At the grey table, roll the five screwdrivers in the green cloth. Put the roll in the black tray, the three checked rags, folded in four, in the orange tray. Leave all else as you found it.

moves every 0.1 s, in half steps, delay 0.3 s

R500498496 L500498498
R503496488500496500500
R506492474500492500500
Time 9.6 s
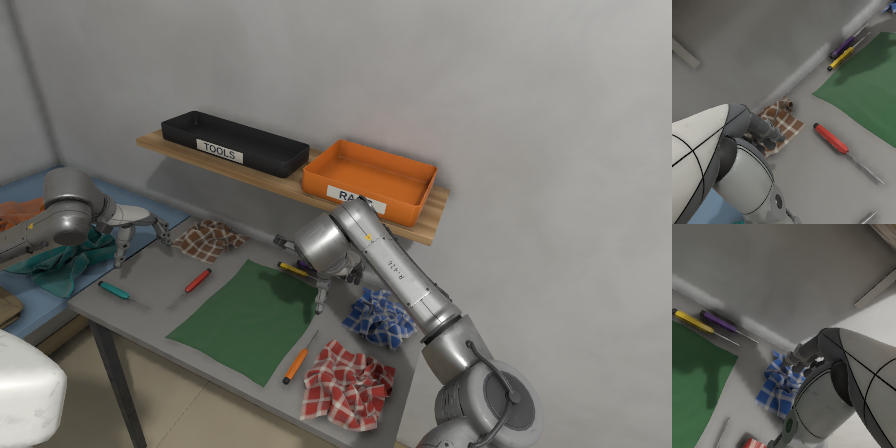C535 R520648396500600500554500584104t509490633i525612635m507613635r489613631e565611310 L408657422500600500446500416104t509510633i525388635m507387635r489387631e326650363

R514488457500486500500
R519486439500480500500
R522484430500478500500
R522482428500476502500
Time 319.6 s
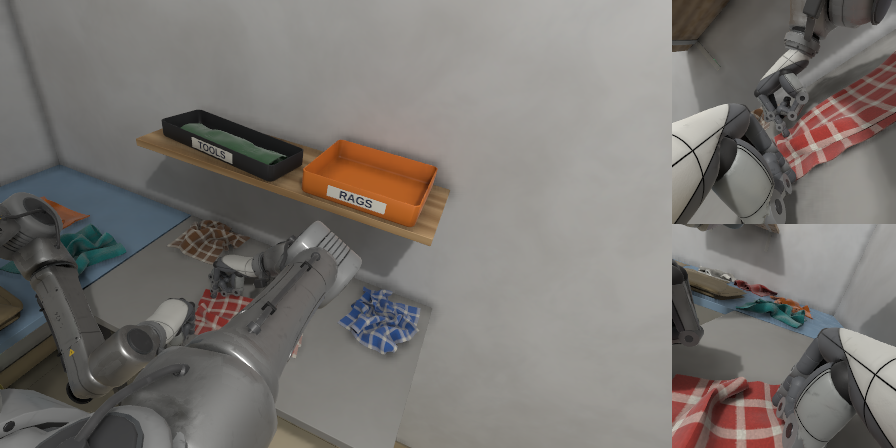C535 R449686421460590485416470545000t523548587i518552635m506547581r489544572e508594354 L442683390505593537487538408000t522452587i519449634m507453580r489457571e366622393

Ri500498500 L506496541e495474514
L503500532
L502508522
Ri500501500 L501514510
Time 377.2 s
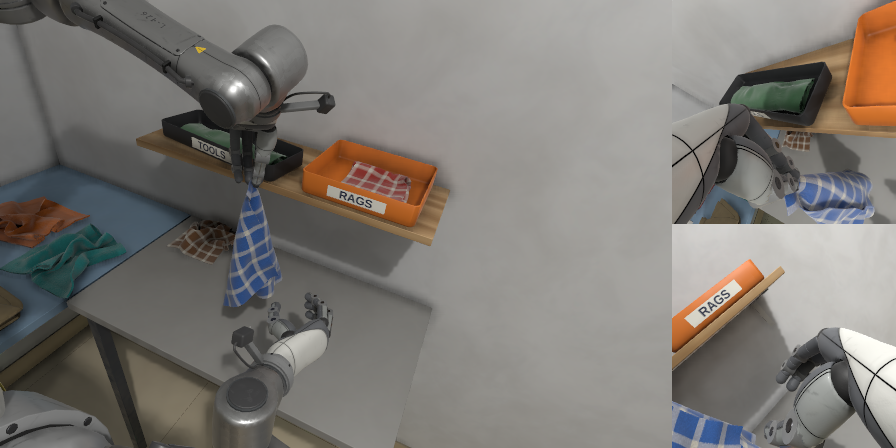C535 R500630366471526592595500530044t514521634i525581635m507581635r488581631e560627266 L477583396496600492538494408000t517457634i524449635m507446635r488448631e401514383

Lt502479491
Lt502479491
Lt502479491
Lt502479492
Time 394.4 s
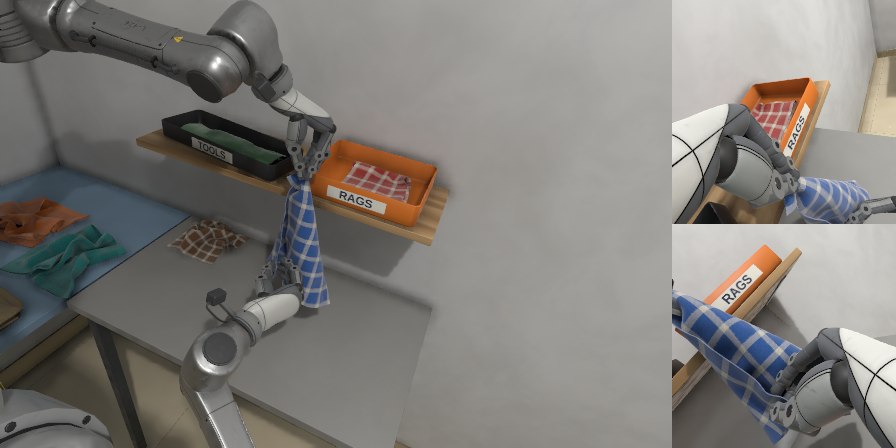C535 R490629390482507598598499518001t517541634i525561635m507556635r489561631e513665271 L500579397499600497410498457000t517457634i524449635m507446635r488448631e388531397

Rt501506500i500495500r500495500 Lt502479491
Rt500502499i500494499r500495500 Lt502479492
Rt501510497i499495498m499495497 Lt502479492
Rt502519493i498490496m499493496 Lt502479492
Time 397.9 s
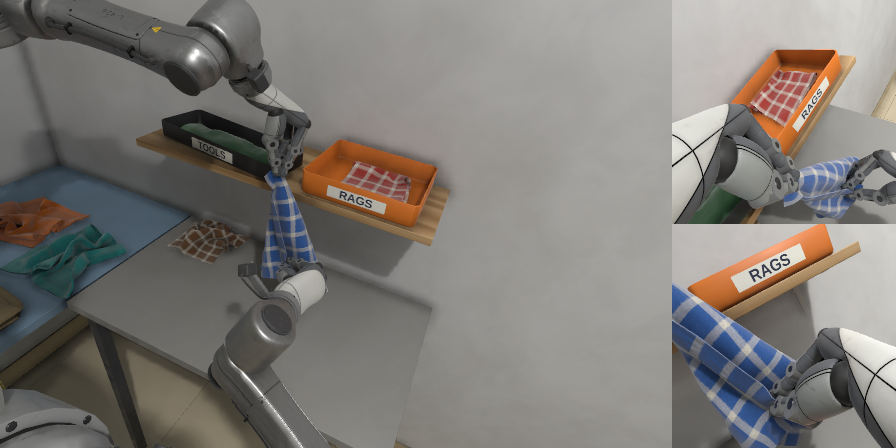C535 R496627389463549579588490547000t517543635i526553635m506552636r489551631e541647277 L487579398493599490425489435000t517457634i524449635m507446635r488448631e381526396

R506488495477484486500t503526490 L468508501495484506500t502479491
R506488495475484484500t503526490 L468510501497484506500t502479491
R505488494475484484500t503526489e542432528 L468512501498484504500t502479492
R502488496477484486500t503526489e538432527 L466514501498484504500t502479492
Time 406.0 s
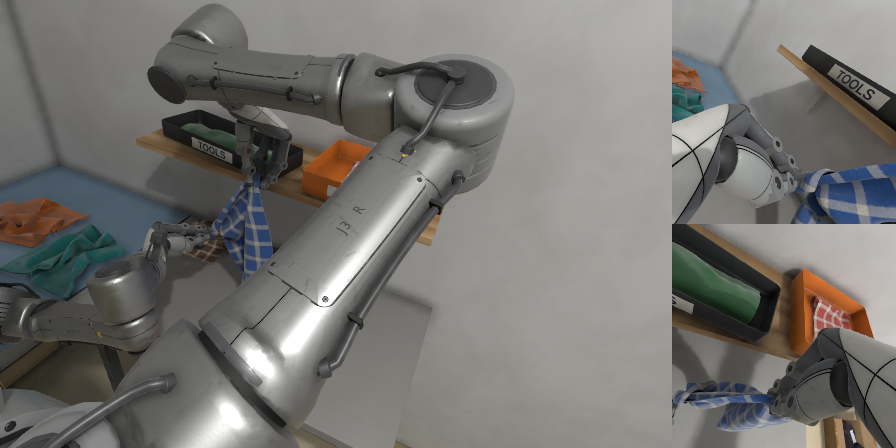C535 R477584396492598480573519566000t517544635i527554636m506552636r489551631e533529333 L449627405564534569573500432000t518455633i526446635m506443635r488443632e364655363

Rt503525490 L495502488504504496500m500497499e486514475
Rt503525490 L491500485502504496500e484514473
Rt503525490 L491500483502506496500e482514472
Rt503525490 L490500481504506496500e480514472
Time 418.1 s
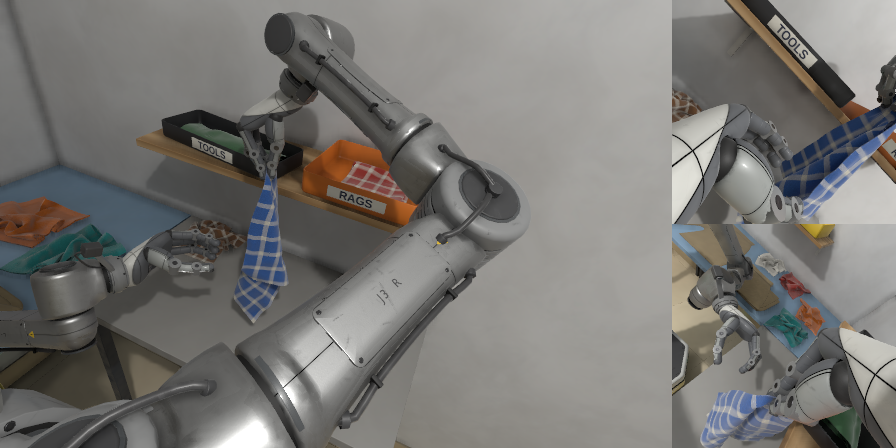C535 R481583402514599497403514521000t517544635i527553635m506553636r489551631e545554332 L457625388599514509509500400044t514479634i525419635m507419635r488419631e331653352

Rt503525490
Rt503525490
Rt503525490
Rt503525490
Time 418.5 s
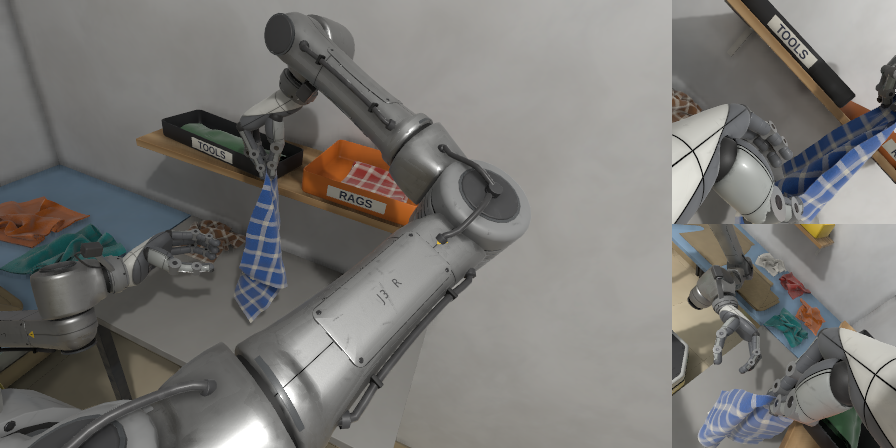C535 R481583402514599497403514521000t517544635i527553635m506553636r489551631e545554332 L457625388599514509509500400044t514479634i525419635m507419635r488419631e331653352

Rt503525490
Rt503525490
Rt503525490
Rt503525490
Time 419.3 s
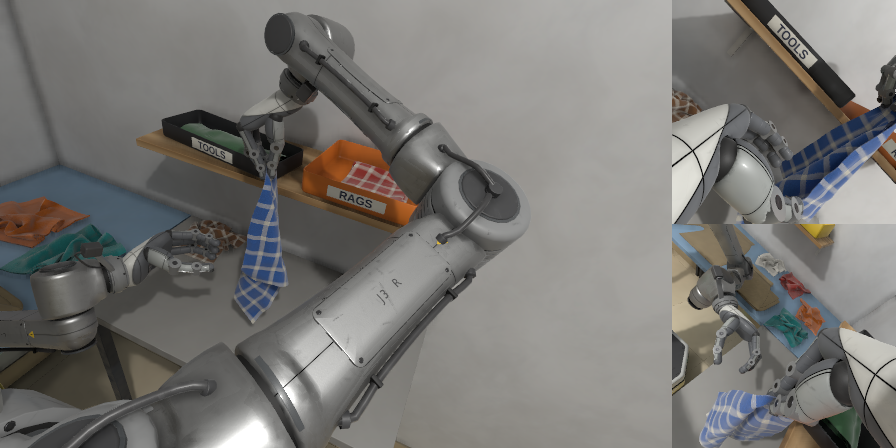C535 R481583402514599497403514521000t517544635i527553635m506553636r489551631e545554332 L457625388599514509509500400044t514479634i525419635m507419635r488419631e331653352

Rt503525490
Rt503525490
Rt503525490
Rt503525490
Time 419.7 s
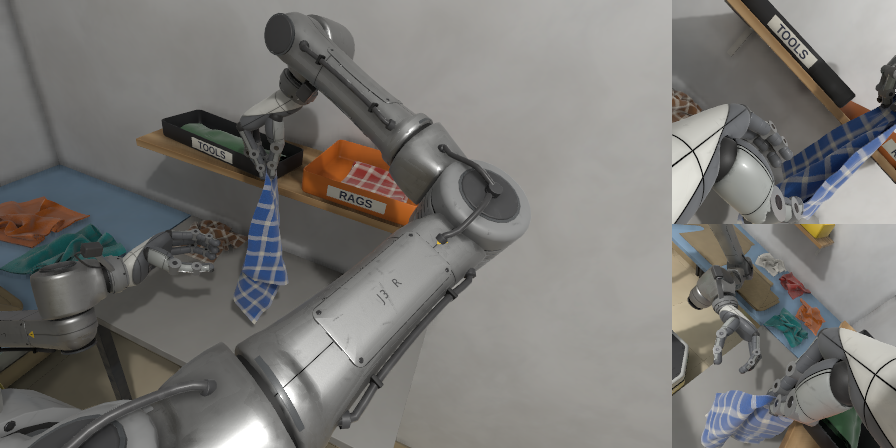C535 R481583402514599497403514521000t517544635i527553635m506553636r489551631e545554332 L457625388599514509509500400044t514479634i525419635m507419635r488419631e331653352

Rt503525490 L506500497
Rt503525490 L513500493500498498500
Rt503525490 L519502492
Rt503525490 L523502490500498496500
Rt503525490 L527502490500498496500
Rt503525490 L527504490500498496500e533514495
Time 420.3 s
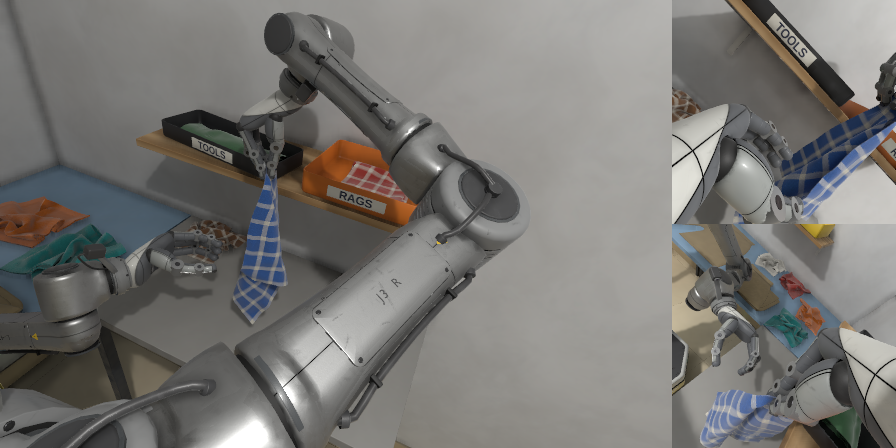C535 R481583402514599497403514521000t517544635i527553635m506553636r489551631e545554332 L459625387599513510510500401044t514479634i525419635m507419635r488419631e334655351

Rt503525490 L527502490502498496500e530512497
Rt503525490 L525502490502498496500e531514495
Rt503525490 L525502490e533514495
Rt503525490 L527504490500498498500e532510497
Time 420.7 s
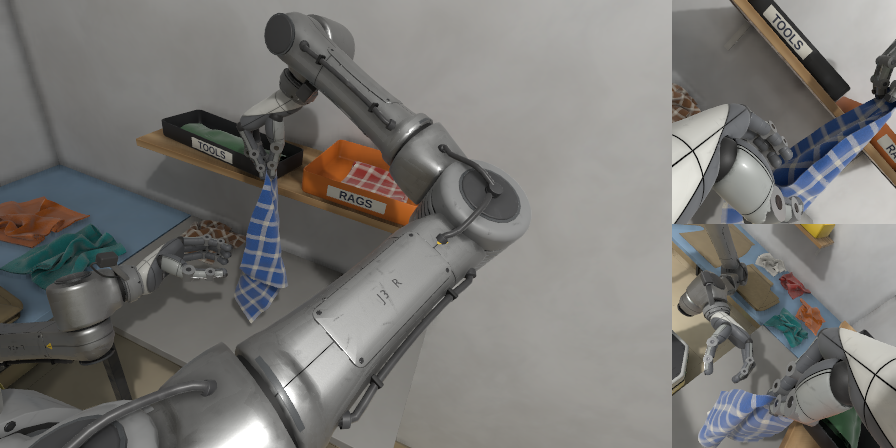C535 R482582402514599497403514521000t517544635i527553635m506553636r489551631e545554332 L465626386599511512512500401044t514479634i525419635m507419635r488419631e341659350

Rt503525490 L527504490
Rt503525490 L527504490
Rt503525490 L525504492
Rt503525490 L523504492
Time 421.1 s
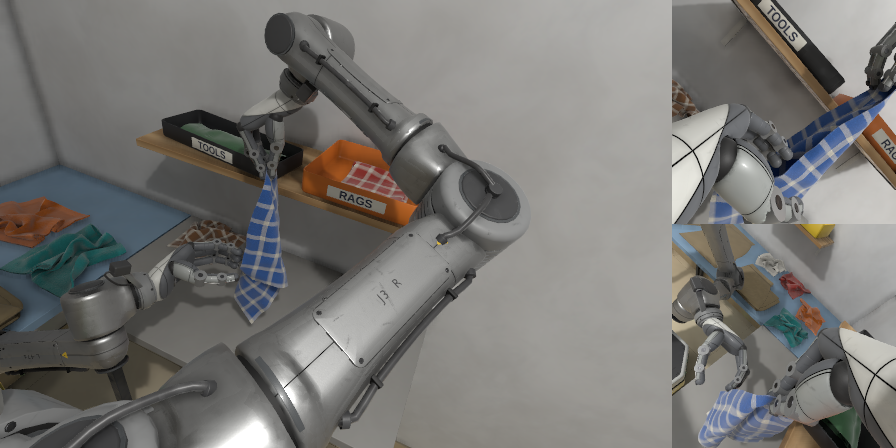C535 R482582402514599497403514521000t517544635i527553635m506553636r489551631e545554332 L470627384599509513513500401044t514479634i525419635m507419635r488419631e347661348

Rt503525490 L519506494
Rt503525490 L514508495
Rt503525490 L512510497
Rt503525490 L508512497
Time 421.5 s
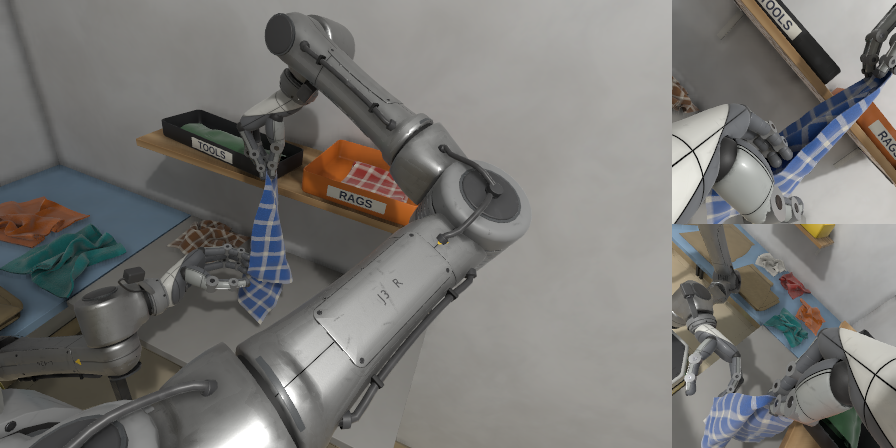C535 R482583402514599497403514521000t517544635i527553635m506553636r489551631e545554332 L475628383599509513513500401044t514479634i525419635m507419635r488419631e352663347

Rt503525490 L504514496
Rt503525490 L502516496e502508482
Rt503525490 L500514498e504512474
Rt503525490 L500508498e504510476
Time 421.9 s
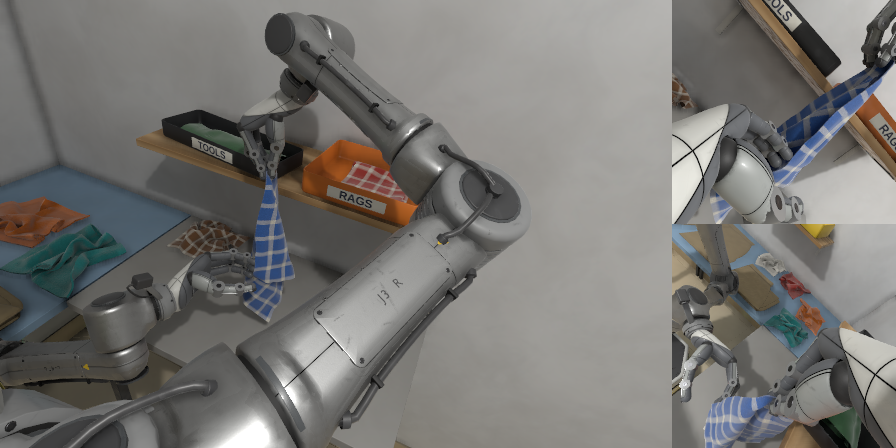C535 R482583402514599497403514521000t517544635i527553635m506553636r489551631e545554332 L477631383599509513513500401044t514479634i525419635m507419635r488419631e354664345

Rt503525490 Le503506488
Rt503525490
Rt503525490
Rt503525490
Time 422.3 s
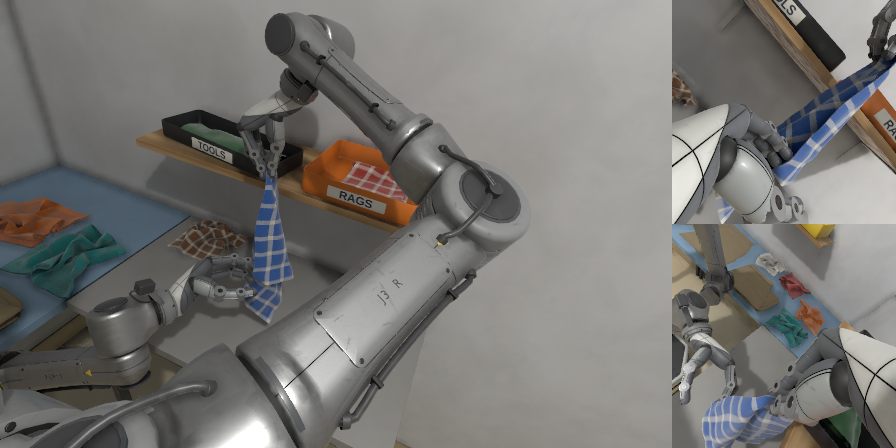C535 R482582402514599497403514521000t517544635i527553635m506553636r489551631e545554332 L478633382599509513513500401044t514479634i525419635m507419635r488419631e354666340

Rt503525490
Rt503525490
Rt503525490
Rt503525490
Rt503525490
Rt503525490
Rt503525490
Rt503525490
Rt503525490
Rt503525490 L502500498500494500500
Rt503525490 L504500496500490500500
Rt503525490 L508498495500484500500
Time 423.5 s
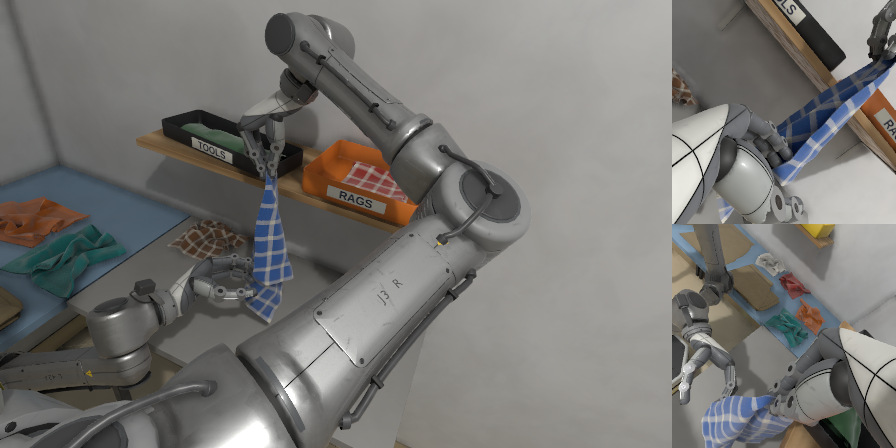C535 R482583402514599497403514521000t517544635i527553635m506553636r489551631e545554332 L478633382599509513513500401044t514479634i525419635m507419635r488419631e354666340

Rt503525490 L510498495500480500500
Rt503525490 L512498495500478500500
Rt503525490 L512500495500478500500
Rt503525490 L512498495500478500500e550506474
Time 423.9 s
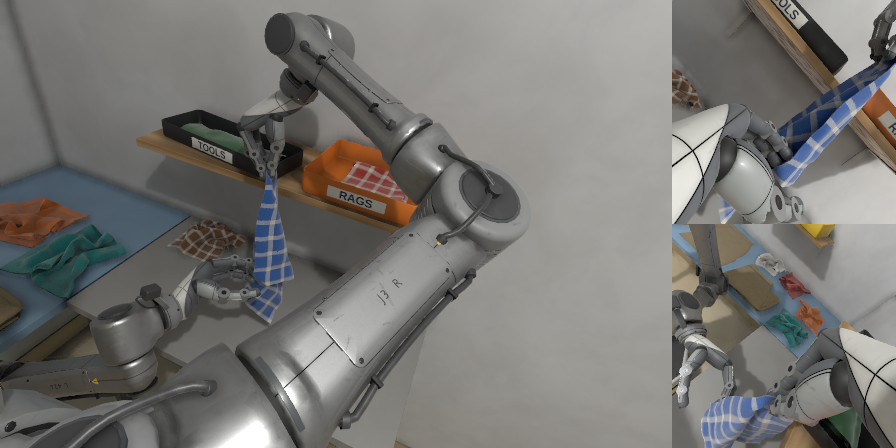C535 R482583402514599497403514521000t517544635i527553635m506553636r489551631e545554332 L479633383597509523523500403044t514479634i525419635m507419635r488419631e361668335

Rt503525490 L512498495500478500500
Rt503525490 L512498495500480500500
Rt503525490 L510500497500480498500
Rt503525490 L508500497500484498500
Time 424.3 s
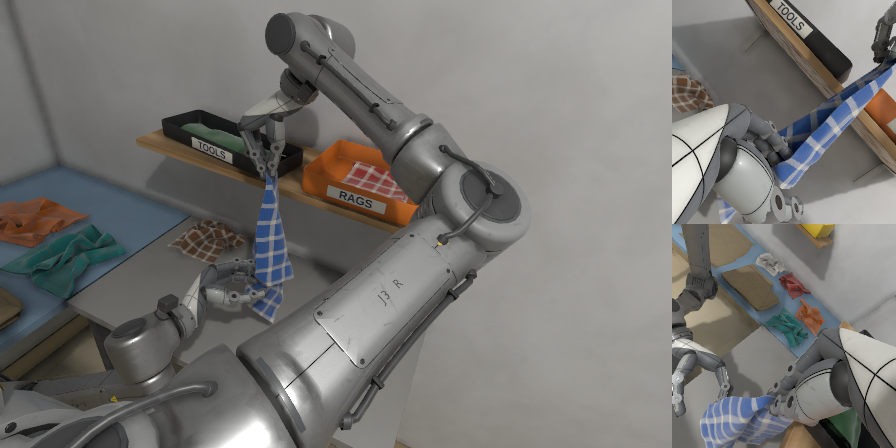C535 R482582402514599497403514521000t517544635i527553635m506553636r489551631e545554332 L482633383592509538538500408044t514479634i525419635m507419635r488419631e371670328

Rt503525490 L504500496500490500500
Rt503525490 L500498498
Rt503525490
Rt503525490
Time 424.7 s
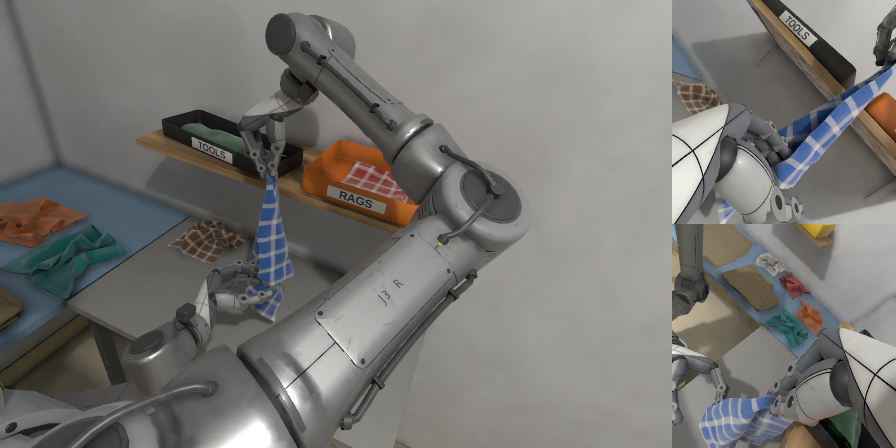C535 R482583402514599497403514521000t517544635i527553635m506553636r489551631e545554332 L484633383587509548548500413044t514479634i525419635m507419635r488419631e378671323

Rt503525490
Rt503525490
Rt503525490
Rt503525490
Rt503525490
Rt503525490 L498500500
Rt503525490
Rt503525490
Rt503525490
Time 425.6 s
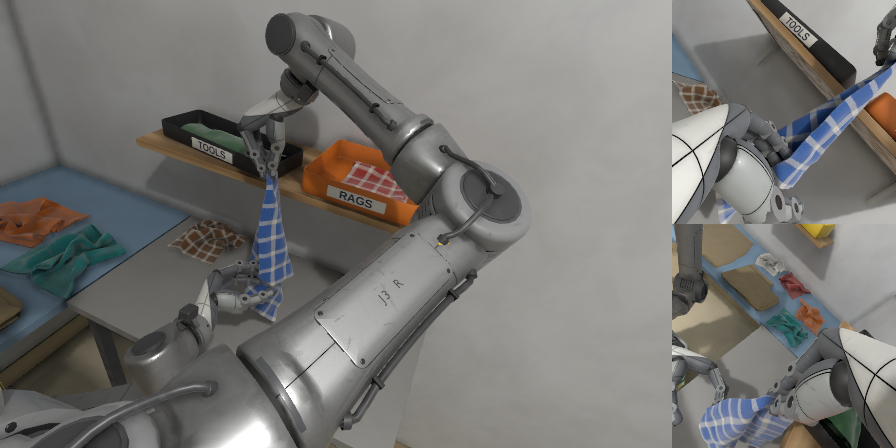C535 R482583402514599497403514521000t517544635i527553635m506553636r489551631e545554332 L484633383587509548549500413044t514479634i525419635m507419635r488419631e379671323

Rt503525490
Rt503525490
Rt503525490
Rt503525490 L498496500
Rt503525490 L498494500
Rt503525490 L498492502
Rt503525490 L500492504
Rt503525490 L502492504
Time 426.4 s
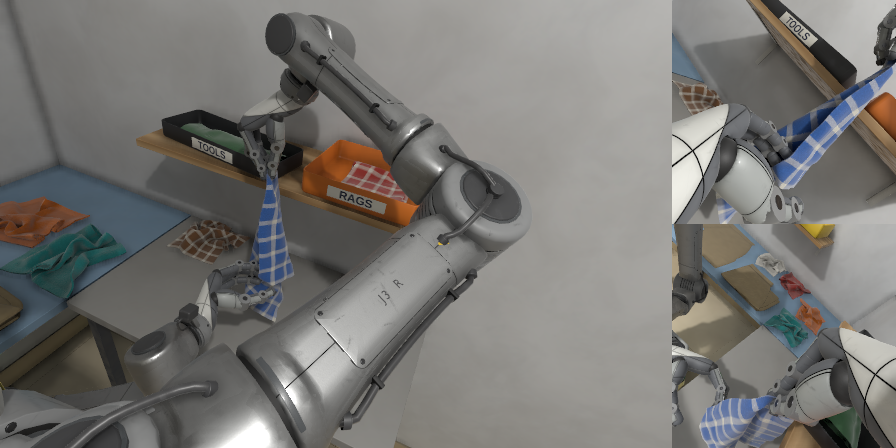C535 R482583402514599497403514521000t517544635i527553635m506553636r489551631e545554332 L484633383587509548549500413044t514479634i525419635m507419635r488419631e379671323

Rt503525490 L504494502
Rt503525490 L506496503
Rt503525490 L508498503
Rt503525490 L506500503
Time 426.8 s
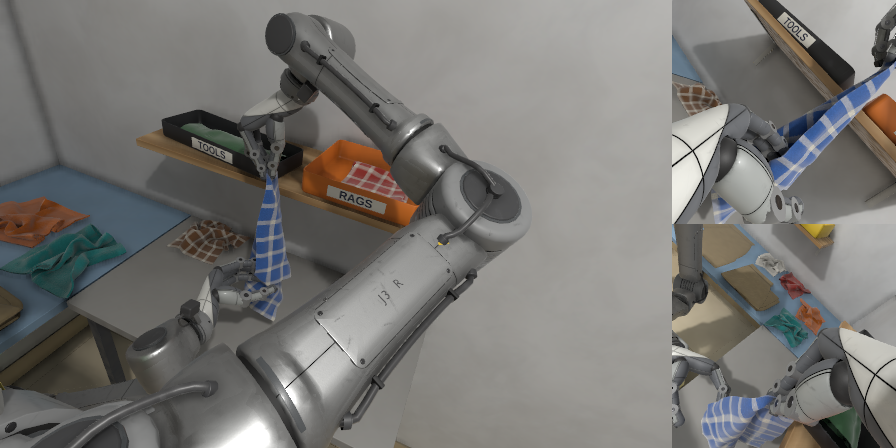C535 R482583402514599497403514521000t517544635i527553635m506553636r489551631e545554332 L485632384587509548549500413044t514479634i525419635m507419635r488419631e380670324

Rt503525490 L504500500
Rt503525490
Rt503525490
Rt503525490
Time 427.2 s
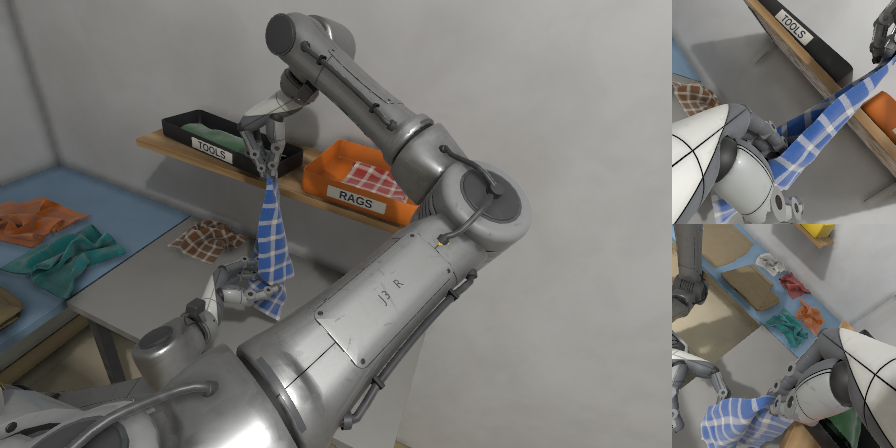C535 R482583402514599497403514521000t517544635i527553635m506553636r489551631e545554332 L486632385587509548549500413044t514479634i525419635m507419635r488419631e381670325

Rt503525490
Rt503525490
Rt503525490
Rt503525490
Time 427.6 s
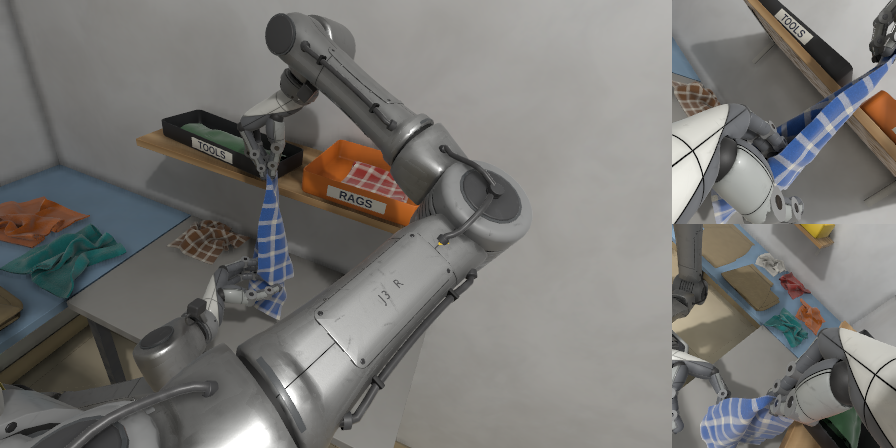C535 R482583402514599497403514521000t517544635i527553635m506553636r489551631e545554332 L486632384587509548549500413044t514479634i525419635m507419635r488419631e382670324

Rt503525490
Rt503525490
Rt503525490
Rt503525490 L498498500t500497500i500504500m500503500r500503500
Rt503525490 Lt501495500i500505500m500505500r500504500
Rt503525490 L498500502i500505500r500504500
Rt503525490 L496500502t501497500i500505500m500505500r500504500
Rt503525490 L494500503t500497500i500505500m500505500r500504500
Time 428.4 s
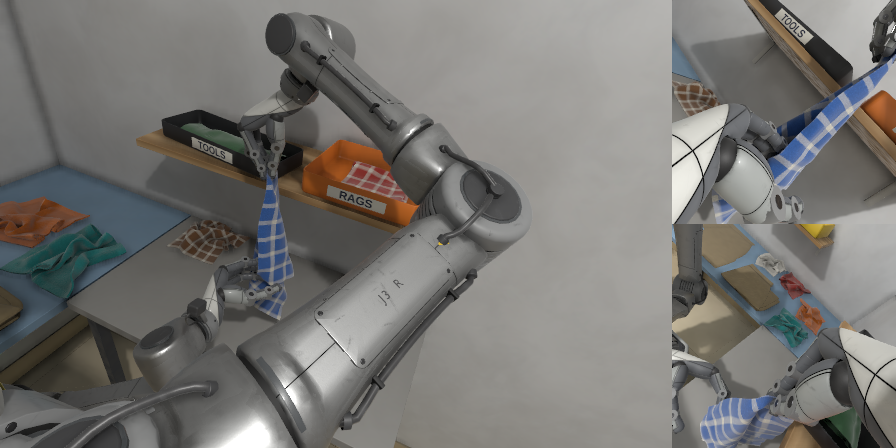C535 R482583402514599497403514521000t517544635i527553635m506553636r489551631e545554332 L486632385587509548549500413038t514477634i525423635m507422635r488422631e382670325

Rt503525490 Li500505500r500504500
Rt503525490 L494500503t500497500i500505500m500505500r500504500e499498510
Rt503525490 Lt500497500i500505500m500505500r500504500e499498510
Rt503525490 L494498503t500497500i500505500m500505500r500504500
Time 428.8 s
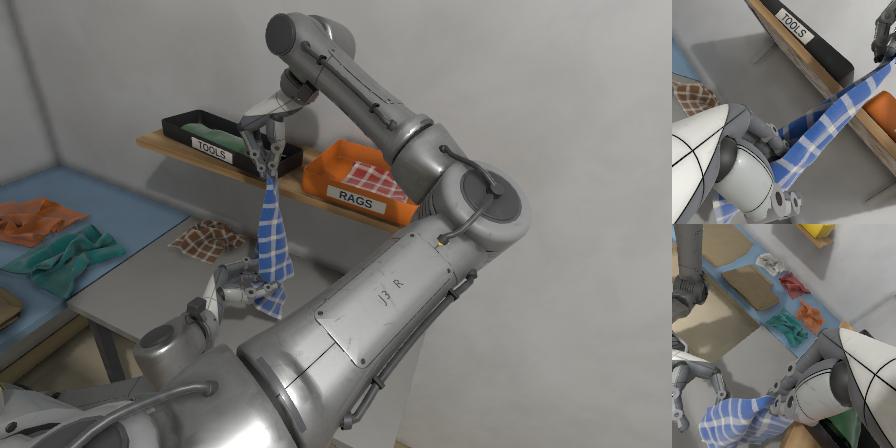C535 R482583402514599497403514521000t517544635i527553635m506553636r489551631e545554332 L486632385587509548549500413028t515473634i525429635m507428635r488427631e381670325

Rt503525490 L496498504t500497500i500505500m500505500r500504500
Rt503525490 L496500504t501497500i500505500m500505500r500504500
Rt503525490 L496500502t501496500i500506500m500505500r500504500
Rt503525490 L494500501i500506500m500505500r500504500
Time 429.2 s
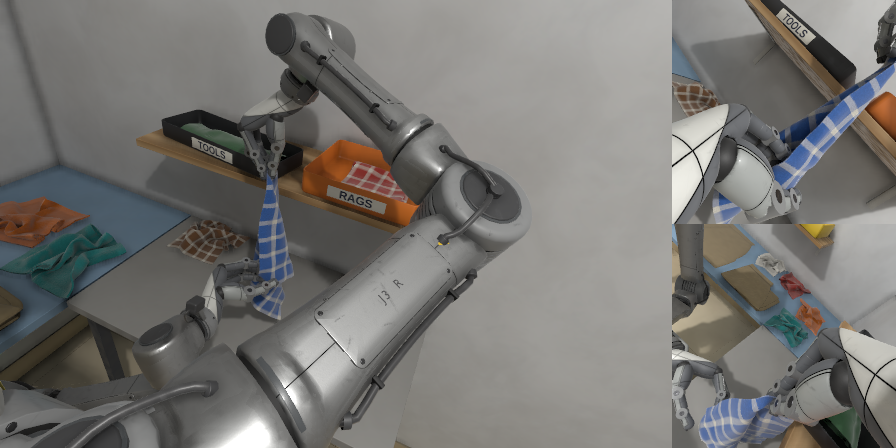C535 R482583402514599497403514521000t517544635i527553635m506553636r489551631e545554332 L485632386587509548549500413019t515470634i525435636m507434635r488432631e380670326

Rt503525490 L494498501t501496501i500506500m500505500r500504500
Rt503525490 L494498503t501496501i500506500m500505500r500504500
Rt503525490 Lt501496500i500506499m500505500r500504500
Rt503525490 L496500502t501494500i500506499m500505500r500504500
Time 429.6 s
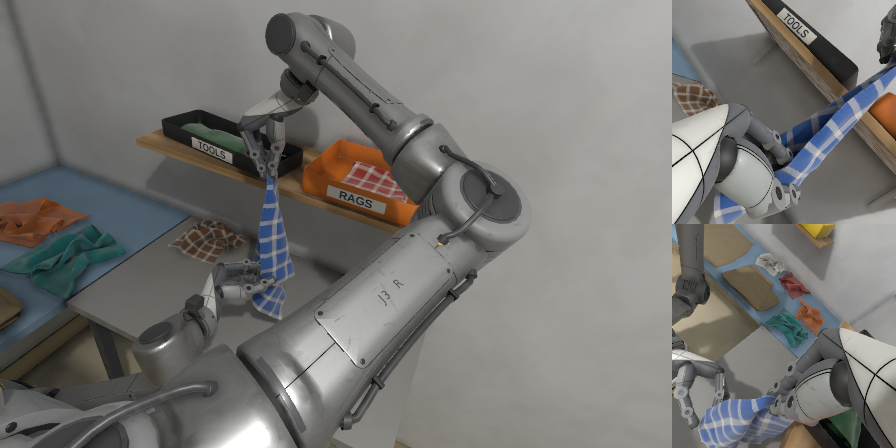C535 R482583402514599497403514521000t517544635i527553635m506553636r489551631e545554332 L485633387587509548549500413008t516466634i525442636m507440635r488437631e379670326

Rt503525490 L496500502t501494500m500505500r500504500
Rt503525490 Lt501495500m500504500r500504500
Rt503525490 Lt501493500r500504500
Rt503525490 Lt501493498i499503499m500502499r500505500
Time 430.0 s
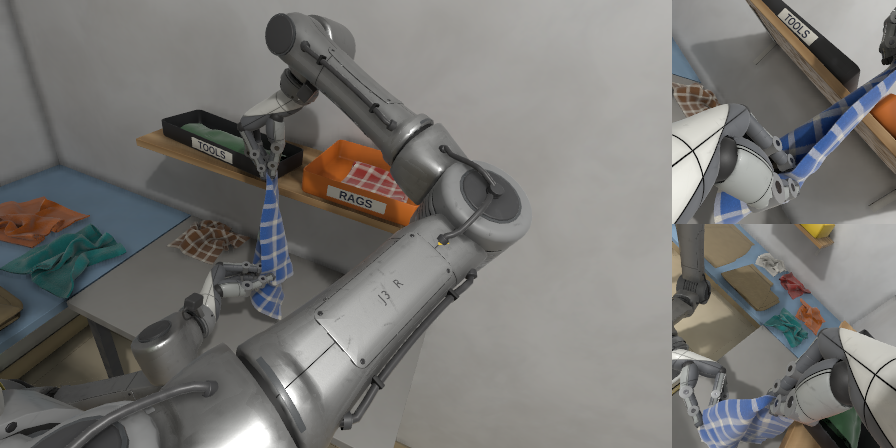C535 R482583402514599497403514521000t517544635i527553635m506553636r489551631e545554332 L484633388587509548549500413000t517461635i526448635m507446636r488442631e379670327

Rt503525490 Lt502484495i497507497m499505497r500504500
Rt503525490 Lt503476491i496511495m499508496
Rt503525490 Lt503473490i496513495m499509496
Rt503525490 Lt503474490
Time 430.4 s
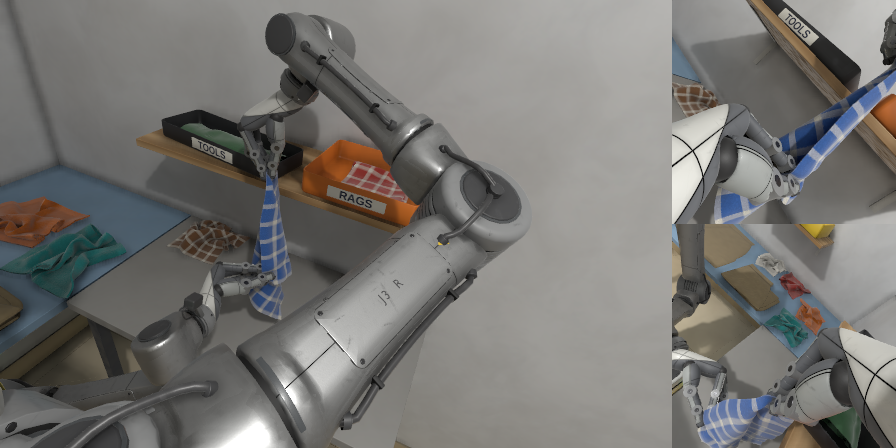C535 R482583402514599497403514521000t517544635i527553635m506553636r489551631e545554332 L484633388587509548549500413000t517460636i525448635m507447636r488447631e379670327

Rt503525490 Lt503475490
Rt503525490 Lt503475490
Rt503525490 Lt503475490
Rt503525490 Lt503475490
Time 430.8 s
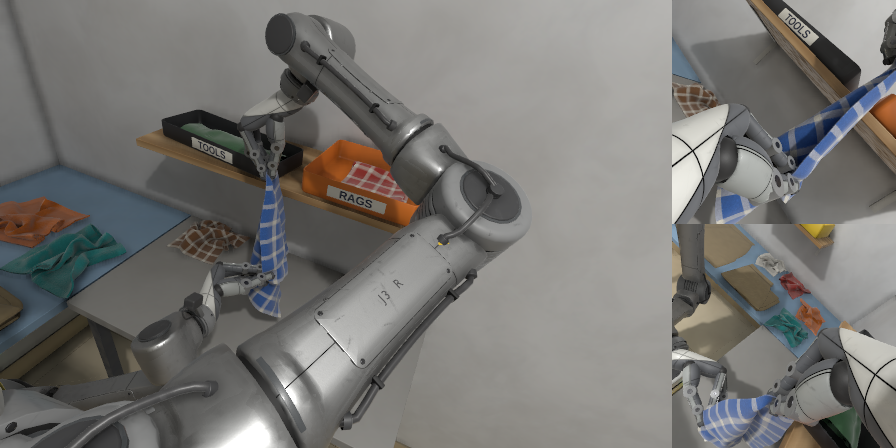C535 R482583402514599497403514521000t517544635i527553635m506553636r489551631e545554332 L484633388587509548549500413000t517458635i526448635m506448636r488448631e379670327

Rt503525490 Lt503475490
Rt503525490 Lt503475490
Rt503525490 Lt503475490
Rt503525490 Lt503475490
Rt503525490 Lt503475490
Rt503525490 Lt503475490
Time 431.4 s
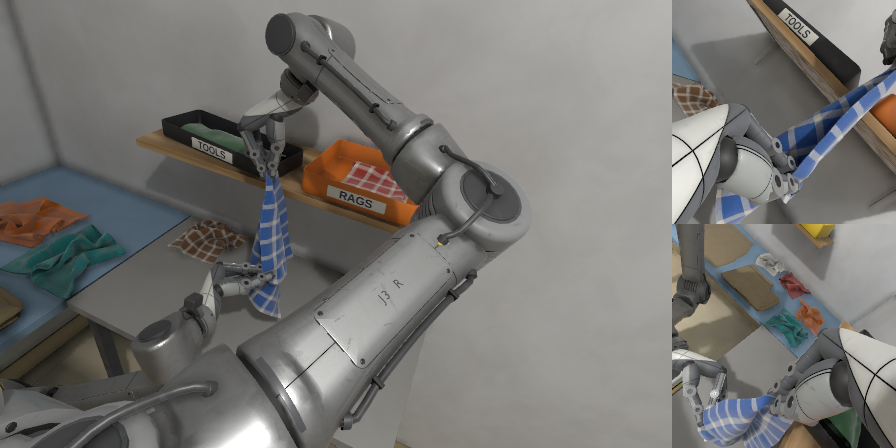C535 R482583402514599497403514521000t517544635i527553635m506553636r489551631e545554332 L484633388587509548549500413000t517458635i526448635m506448636r488448631e379670327

Rt503525490 Lt503475490
Rt503525490 Lt503475490
R500498498500502500500t503525490 L494498499500500502500t503475490
R502500496498506500500t503525490 L490496503497502506500t503475490
R507502493498512502500t503525490 L483496507497506510500t503475490
R509502489498518502500t503525490 L477496510497510514500t503475490
R511502487498520502500t503525490e516494481 L475496510497512516500t503475490e471496532
R511504489496520500500t503525490 L475496510496512518500t503475490e473494536
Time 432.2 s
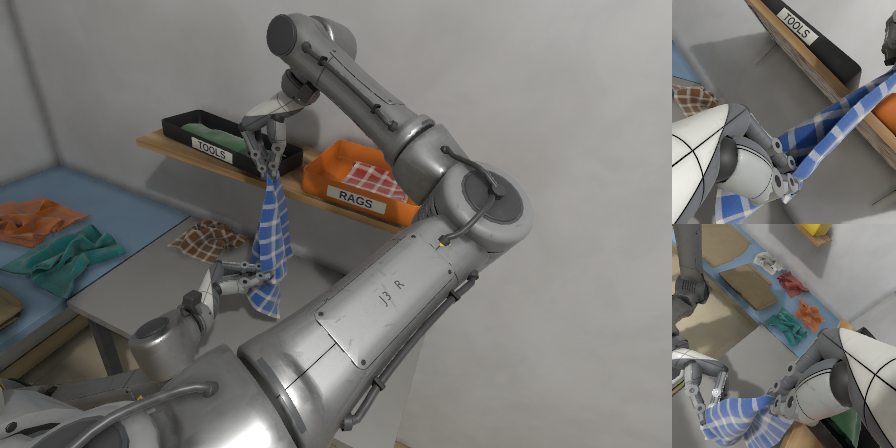C535 R483583402513599495404514525000t517544635i527553635m506553636r489551631e546554331 L482633389588513547547501412000t517458635i526448635m506448636r488448631e378670327

R511504489496520502500t503525490 L475496512496510518500t503475490e472488546
R509504489496522502500t503525490 L473496512494510518500t503475490e471484552
R511504487496522502500t503525490 L475496510494512518500t503475490
R511506485496522502500t503525490 L475494510494512518500t503475490
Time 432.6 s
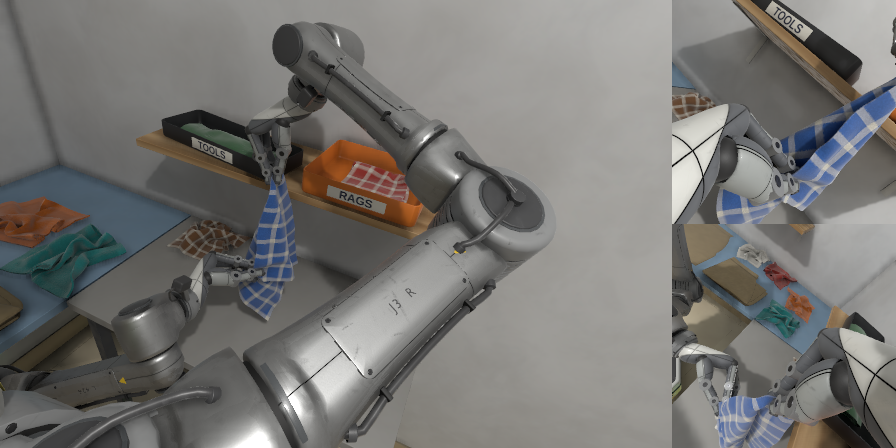C535 R485584400511599491409514539000t517544635i526554635m506553636r489551631e550553327 L478633391589525539539504408000t517458635i526448635m506448636r488448631e371669334

R511506485496520502500t503525490 L475494510496510518500t503475490
R509506485496520502500t503525490 L477494508496510520500t503475490
R509508485496522500500t503525490 L477494508496510520500t503475490
R509510485498522500500t503525490 L477494508494512518500t503475490e480480544
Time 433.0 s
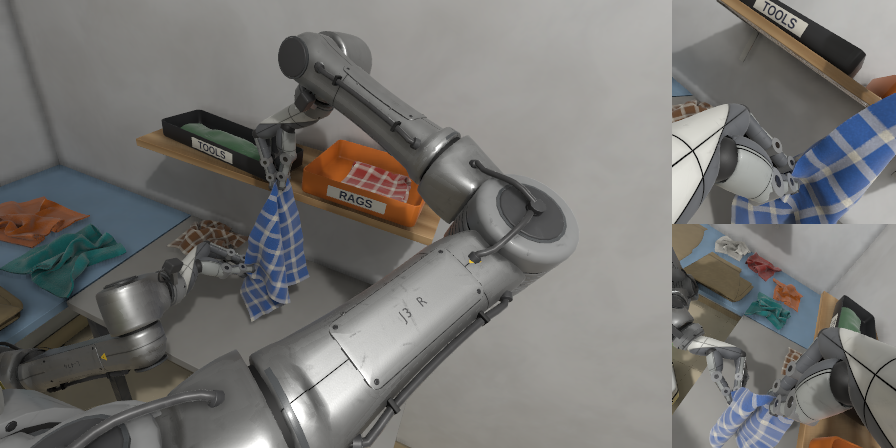C535 R488585397508599487416514552000t517544635i526554635m506552636r489551631e553553322 L473633393588537530531505405000t517458635i526448635m506448636r488448631e366666342

R509510485498522502500t503525490 L477492508494512518500t503475490e478478546
R508510483496520502500t503525490 L477492506496512518500t503475490e482476545
R508512483496520502500t503525490 L478492504496510518500t503475490e484476541
R508512483496520502500t503525490 L478492504494510518500t503475490
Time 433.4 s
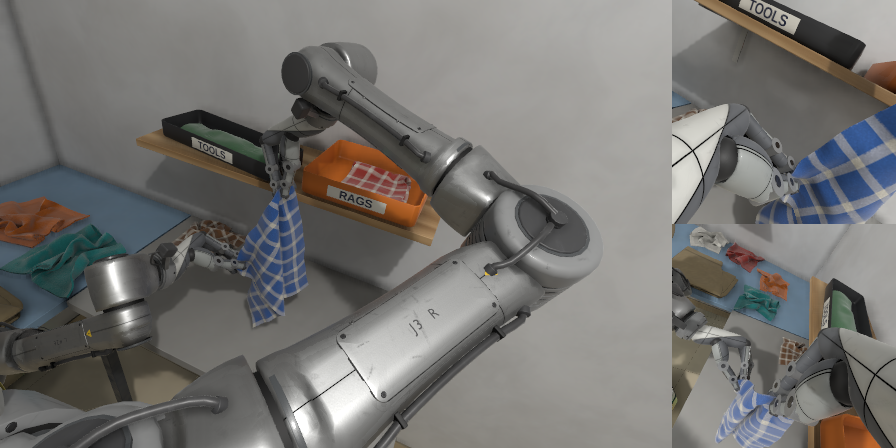C535 R490588394505598483425515564000t517544635i526554635m506552636r489551631e556553318 L468633395584549522522505403000t517458635i526448635m506449636r488448631e362662351

R508514481496522502500t503525490 L480490504494512518500t503475490
R508514481496522500500t503525490 L480492504496512518500t503475490
R506514480496522500500t503525490 L480490502496512518500t503475490
R506514480496520502500t503525490 L480490500494512518500t503475490
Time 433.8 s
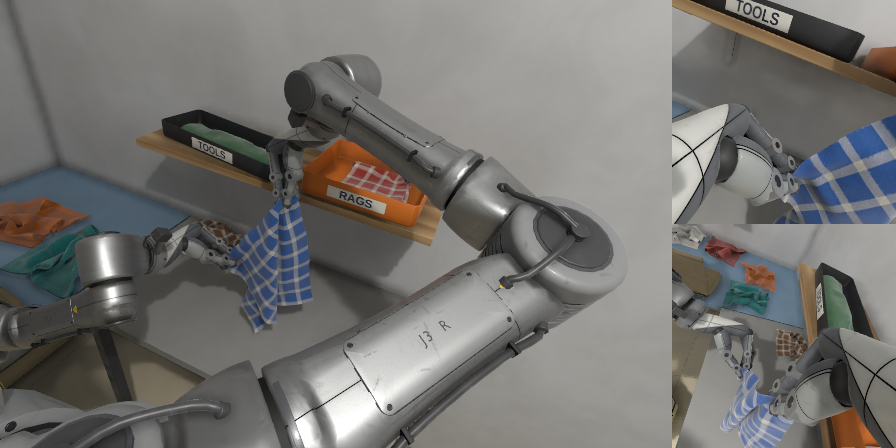C535 R492590390501598480435516574000t517544635i526554636m506552636r489551631e559553313 L464632396579560514514504401000t517458635i526448635m506449636r488448631e359658358

R506516480498520502500t503525490 L480488500494510520500t503475490
R506518482498520502500t503525490 L480490500496510520500t503475490
R506518482496522500500t503525490 L482488500496512518500t503475490
R504518482496520500500t503525490 L482488500496512518500t503475490
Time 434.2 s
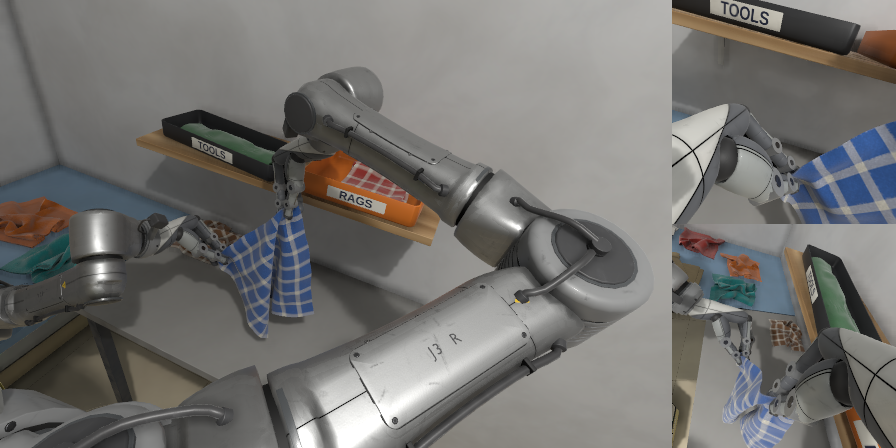C535 R493594387497597478446518583000t517544635i526554636m506552636r489551631e562554308 L460631396571570505506502400000t517458635i526448635m506449636r488448631e357652366

R502516482496520498500t503525490 L482488500494512518500t503475490e488458545
R502516482496520498500t503525490 L482488498494512518500t503475490e486452549
R502516482496520496500t503525490 L482486498494510518500t503475490e490456543
R502518482496518496500t503525490 L482486498496510518500t503475490e499464534
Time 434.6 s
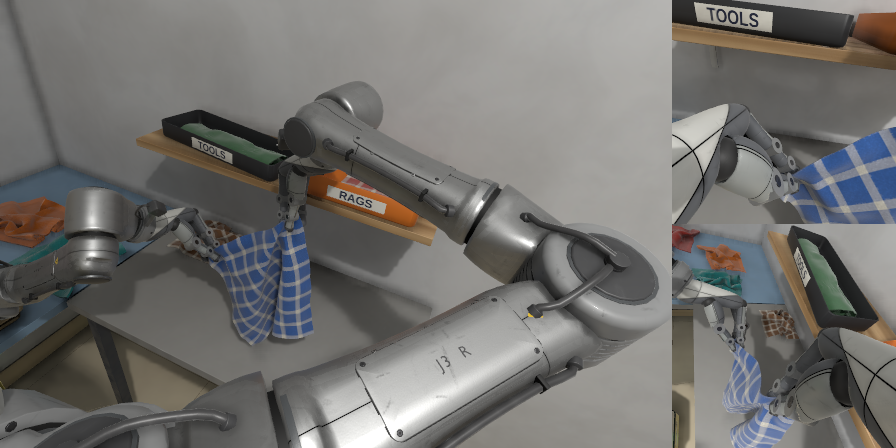C535 R494598383494597476459520589000t517544635i526554636m506552636r489551631e564554305 L456629396562578498497500400000t517458635i526448635m506449636r488448631e355646373

R500516482496518496500t503525490 L484486499496512518500t503475490
R499516484496518496500t503525490 L484488497494512518500t503475490
R499516484496518496500t503525490 L486486497494512518500t503475490
R499518486496518496500t503525490 L486486497496512518500t503475490e501458532
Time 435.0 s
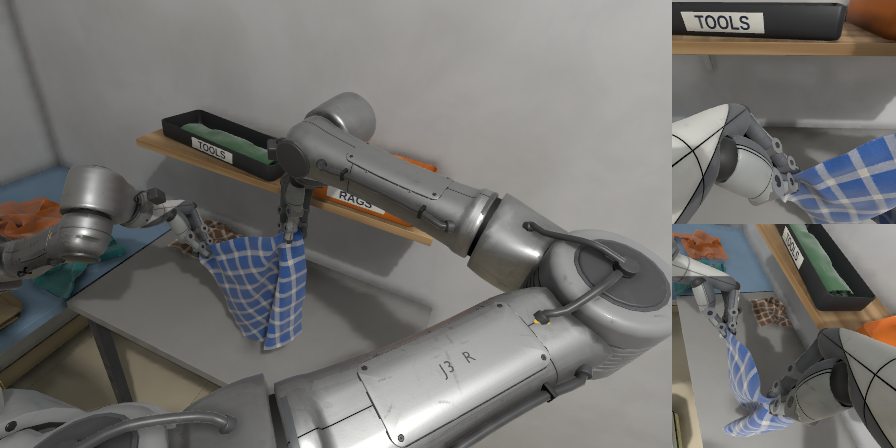C535 R495602380493596474472523593000t517544635i526554636m506552636r489551631e565554303 L452627396551585491490496401000t517458635i526448635m506449636r488448631e354638381

R499516486496520496500t503525490 L486486497496512520500t503475490e490442541
R497516486496520496500t503525490 L488486495494512518500t503475490e484432543
R497514486496518496500t503525490 L488486497494512518500t503475490e484428541
R497514488496518496500t503525490 L488486495494512518500t503475490e485426539
